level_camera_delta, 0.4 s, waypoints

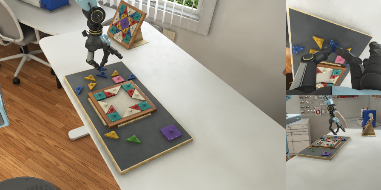R -161 726 1064, 5 100 6, 70 -8 71, 7, tips 0 -16 176, 30 113 166, 0 15 178, -30 115 165. Base. Camera 822, 5 65 76, 100 -8 0

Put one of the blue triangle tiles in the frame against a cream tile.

R569497430499500501493t500504498i500498501m500494498r500496502 B500500500
